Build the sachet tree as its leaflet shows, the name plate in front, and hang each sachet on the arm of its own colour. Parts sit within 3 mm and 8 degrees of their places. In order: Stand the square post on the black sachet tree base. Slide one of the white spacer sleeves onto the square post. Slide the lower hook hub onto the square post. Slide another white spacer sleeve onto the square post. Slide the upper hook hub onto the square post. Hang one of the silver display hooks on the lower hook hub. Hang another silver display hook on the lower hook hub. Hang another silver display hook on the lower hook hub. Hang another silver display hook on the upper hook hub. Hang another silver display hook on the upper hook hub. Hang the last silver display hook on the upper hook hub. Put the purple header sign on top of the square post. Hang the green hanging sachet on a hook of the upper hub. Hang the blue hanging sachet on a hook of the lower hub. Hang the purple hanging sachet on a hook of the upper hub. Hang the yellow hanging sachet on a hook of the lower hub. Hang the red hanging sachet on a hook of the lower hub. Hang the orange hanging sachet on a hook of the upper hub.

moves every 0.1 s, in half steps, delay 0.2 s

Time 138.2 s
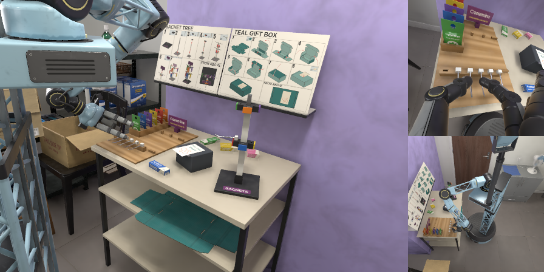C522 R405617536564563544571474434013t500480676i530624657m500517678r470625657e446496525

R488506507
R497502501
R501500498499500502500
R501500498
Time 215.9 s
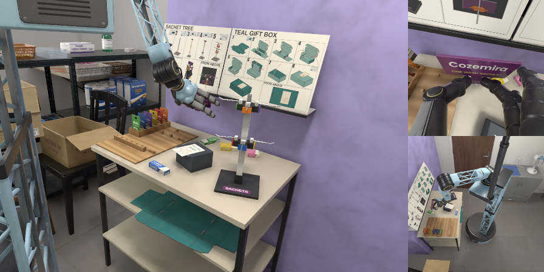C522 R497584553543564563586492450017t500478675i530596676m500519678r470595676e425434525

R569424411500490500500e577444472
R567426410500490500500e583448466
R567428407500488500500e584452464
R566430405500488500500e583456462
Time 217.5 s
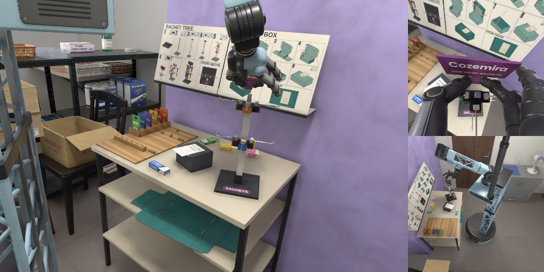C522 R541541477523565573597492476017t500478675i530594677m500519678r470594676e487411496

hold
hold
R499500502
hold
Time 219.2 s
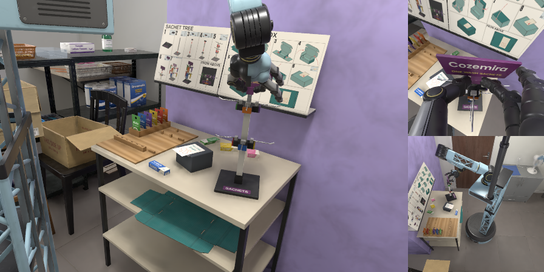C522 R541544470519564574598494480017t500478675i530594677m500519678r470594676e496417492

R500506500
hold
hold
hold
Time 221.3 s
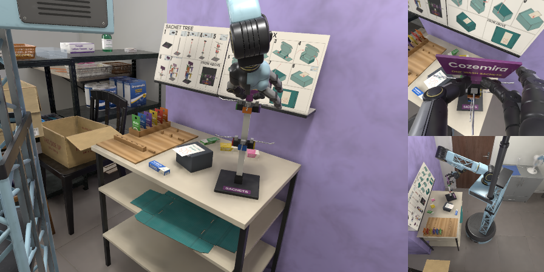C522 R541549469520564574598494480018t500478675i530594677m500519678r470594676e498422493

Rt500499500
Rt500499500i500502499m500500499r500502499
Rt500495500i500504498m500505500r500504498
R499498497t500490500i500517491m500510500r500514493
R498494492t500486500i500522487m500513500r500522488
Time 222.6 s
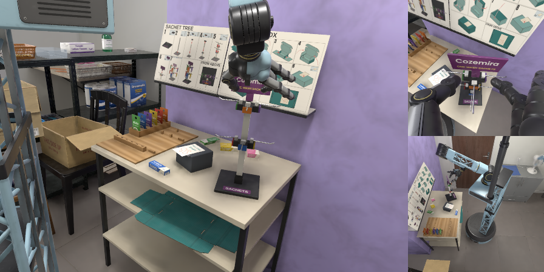C522 R539540461520564574598493479068t500453676i530623659m500545678r470624657e499416489

R486418597502502501500e380408526
R484438617502504501500i500502498e371420527
R480454624e374432524
R471470627501504498500e379450523
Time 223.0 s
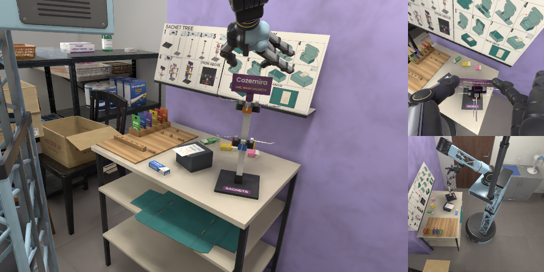C522 R536522472520564574598494479070t500452676i530624657m500546678r470625657e481397492

R463482627503504499500e386462523
R455496626503506499500e391478523
R447508623503506499500e395490524
R436520618504506498500e400500527
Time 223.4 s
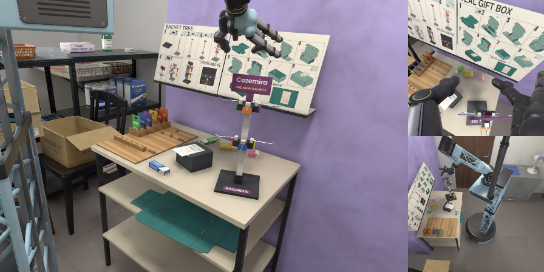C522 R531515497522563574597495476071t500452676i530625657m500546678r470625657e457386496

R430530609504506498500e405512531
R423544600503508499500e409526536
R417554592503508499500e410536538
R410562582504508498500e410546538
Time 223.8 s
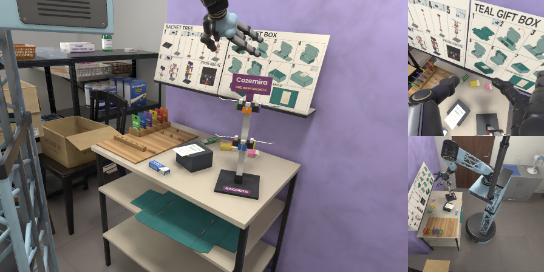C522 R519518521525562575596495472071t500452676i530625657m500546678r470625657e437385501

R406568572504506498500e410554538
R404574561503506499500e408562537
R404578554503508499500e405568535
R401582544503508499500e405572531
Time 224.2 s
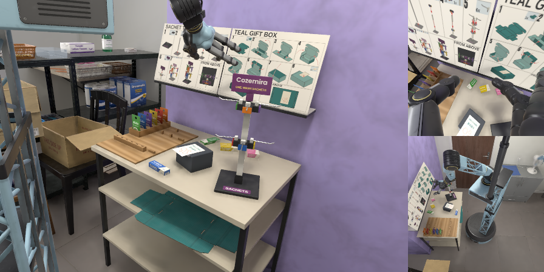C522 R502529538529560575594496467071t500452676i530625657m500546678r470624657e419393508

R400584539504508498500e404576525
R400586532504508498500e403580519
R400586527504508498500e400582513
R399588522503508499500e402582507
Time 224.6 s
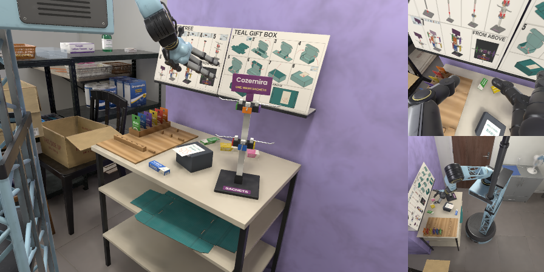C522 R482545548532559574593496463071t500452676i530625657m500546678r470624657e401407514

R400590517503508499500e406584500
R401590516503508499500e408582494
R402592514504508498500e411584489
R400592513504508498500e415582484
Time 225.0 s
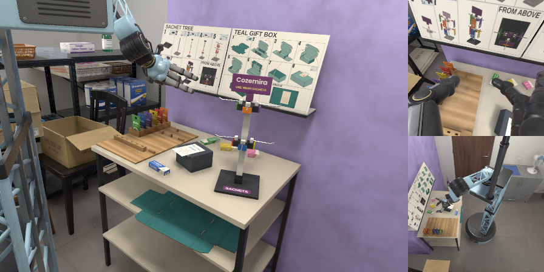C522 R462563553537557574590497457071t500452676i530625657m500546678r470624657e381423516

R401594508503508499500e416582478
R401592511503508499500e448568487
R403594512503510499500e467566492
R407594517506510499500e492560504
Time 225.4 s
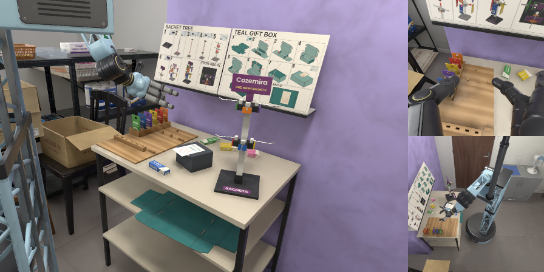C522 R442582555541555573588497452071t500452676i530625657m500546678r470624657e364440513

R407594520504510501500e493566503
R413588529506510499500
R426580535503510499500e493566500
R448556531503508499500
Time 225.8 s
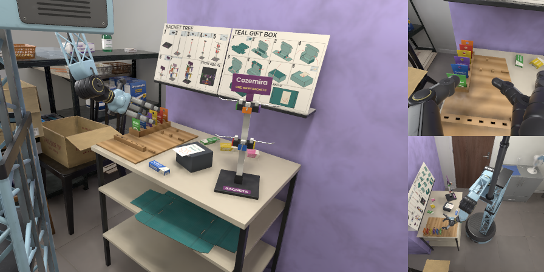C522 R423600559547552571584498446071t500452676i530625657m500546678r470624657e360453512

R474530524e525522517
R491510511e523508516
hold
R499500502
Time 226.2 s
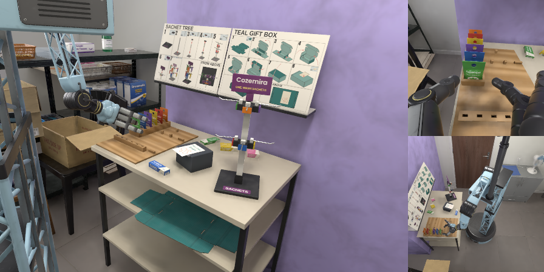C522 R412613564552550570581498441071t500452676i530625657m500546678r470624657e360464512

hold
hold
R505500503
R508504510
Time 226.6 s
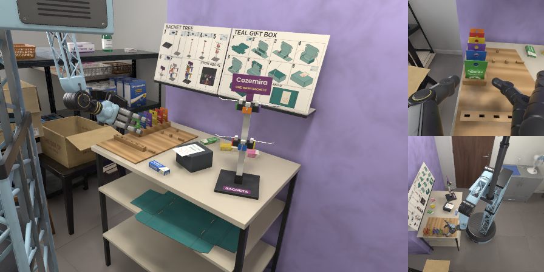C522 R412613565551550570581499441071t500452676i530625657m500546678r470624657e362464514

R513512521
R517518528502500501500
R519520532
R518518527
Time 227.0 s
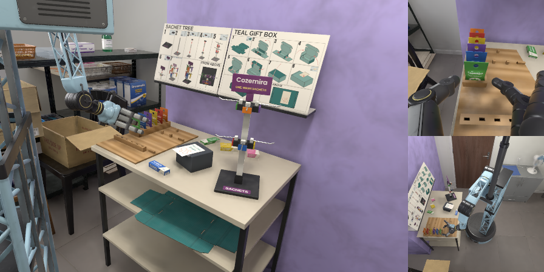C522 R413614567551550570581499441071t500452676i530625657m500546678r470624657e363465514

R516514523
R512512518
R508510513
R506506506
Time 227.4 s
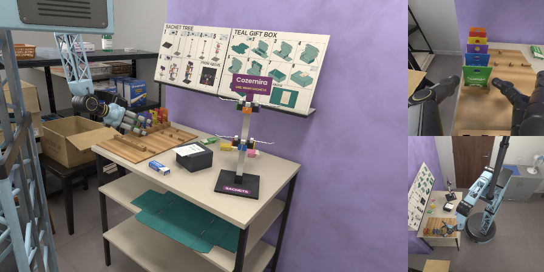C522 R417618573551550570581499441071t500452676i530625657m500546678r470624657e367469516

hold
hold
hold
Rt500504500m500496500
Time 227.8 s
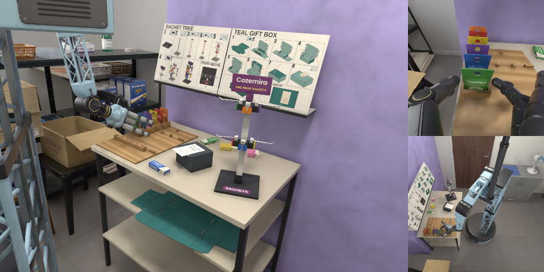C522 R418619575551550570581500441071t500452676i530625657m500546678r470624657e368470517

Rt500505500m500495500
Rt500505500m500495500
Rt500505500m500495500
Rt500505500m500495500
Rt500505500m500495500
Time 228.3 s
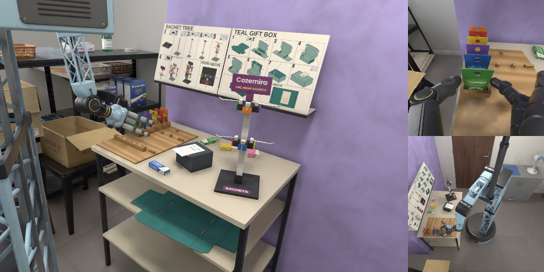C522 R418619575551550570581500441062t500456676i530625657m500542678r470624657e368470517

Rt500505500m500499500
R500500500t500502499i500499501m500496499
Rt500504499i500494505m500491498r500497503
Rt500504499i500493506m500489498r500492507
Rt500506499i500493506r500491508
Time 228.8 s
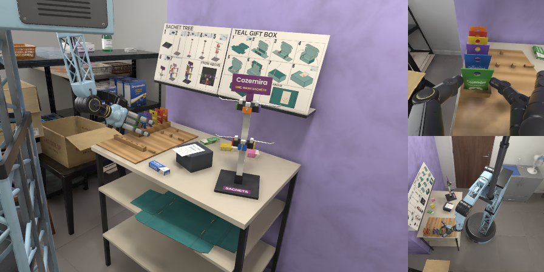C522 R418619575551550570581500441056t500460676i530624657m500539678r470624657e368470517

Ri500492506r500491507
R500494500i500492506r500491507
R500488500t500506499i500492506r500493505e492490497
R500480500i500492505r500493505
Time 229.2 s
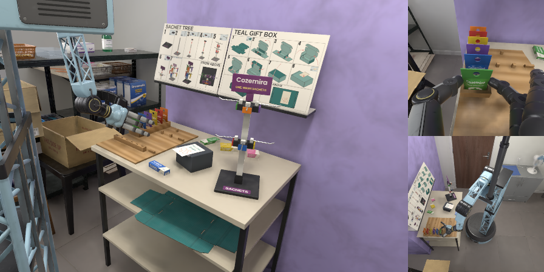C522 R418619575551550570581500441053t500460676i530615665m500537678r470614666e368470517

R499472497i500492505r500496502
R501466498
R502462501i500494503r500499500
R508460491500504500500i500495503r500495503
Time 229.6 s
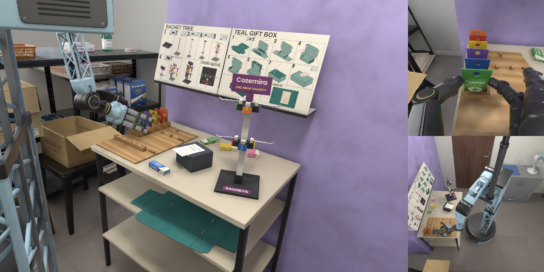C522 R418615575551550570581500442053t500461676i530606671m500537678r470607671e367467516

R522458478500508500500i500495502r500493504
R539458459500512500500i500496502e506458502
R555452446500518500500e504454501
R566448433500522500500i500496501r500498501
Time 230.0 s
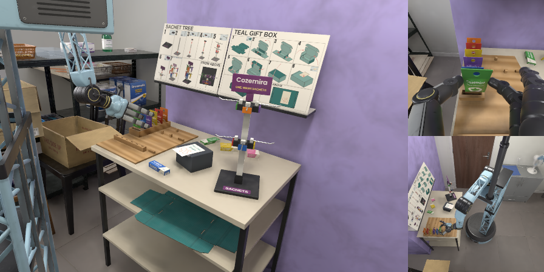C522 R421607572553550568579500439053t500461676i530599674m500537678r470602674e368459517

R575440427501528498500
R583446418499530497500e527448506
R584444417499532497500e528448504
R584446414500532500500r500498500e531450504
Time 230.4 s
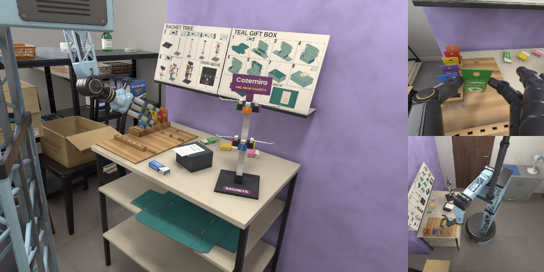C522 R435596558563550559569500427052t500461676i530595676m500537678r470599675e371449518

R585448412500534500500
R588452412498536499500r500498501
R588454412499538497500r500497501e548460508
R586456411499538497500e550466507
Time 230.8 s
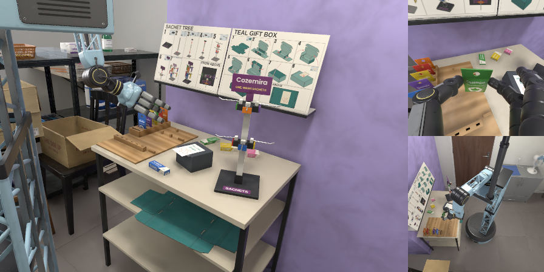C522 R452586541574550545552500414052t500461676i530595676m500537678r470597675e378439519

R587458409499538497500e555466508
R587462409500538500500e562466508
R587464409500540500500e563468506
R588466407498540499500e566472506
